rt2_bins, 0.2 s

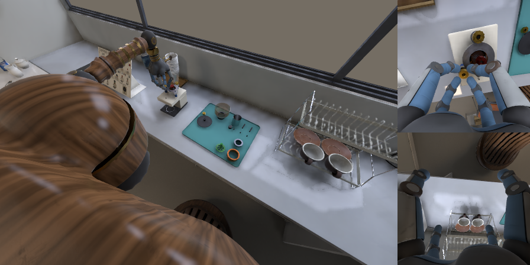R 365 -468 1303, 0 0 -100, 61 79 0, 195, tips 0 -110 179, 109 0 179, 0 109 179, -109 0 179. L 620 711 1074, 5 -7 -100, 61 -79 9, 29, tips 0 24 178, 24 0 179, -1 -24 179, -25 0 179. Base. Camera 93 42 1656, 47 33 -82, 57 -82 0

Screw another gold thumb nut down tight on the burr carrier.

0 128 128 128 128 128 128 0 128 128 128 128 128 128 128 128 128 128 128 128 128 129 127 125 134 201 227 128 125 128 124 128 128 129 132 128 132 128 128 128 128 128
